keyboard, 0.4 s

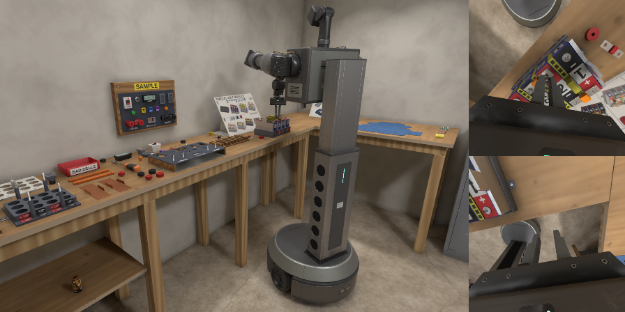R 516 288 2124, 0 100 0, 64 0 77, 27. L 302 327 1977, 0 100 0, -99 1 12, 9. Base. Camera 1321, 0 30 95, 100 0 0

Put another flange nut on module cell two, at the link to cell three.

L> f16 w2 q1 x9
